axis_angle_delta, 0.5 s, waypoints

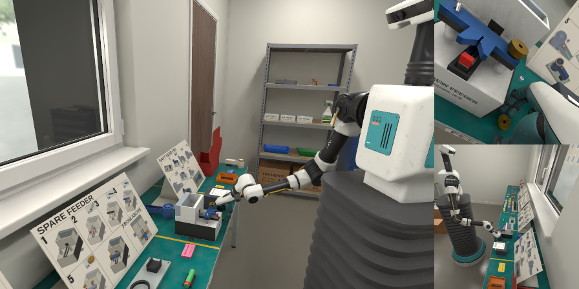R 385 -459 765, 0 0 -100, 88 -48 0, 35, tips 15 22 124, 24 71 126, 6 72 125, -10 41 66, -21 39 59. Base. Camera 623 529 1424, -19 -94 -27, -98 18 4

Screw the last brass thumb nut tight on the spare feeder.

position: 0.2 -0.1 0.0; gripper: 1.2; thumb: 0.0 1.2 0.0; index: 0.0 -1.3 0.0; middle: 0.0 -1.2 0.0; ring: 0.0 0.0 -0.1; little: 0.0 0.0 0.0
base: 0.0 0.0 0.0
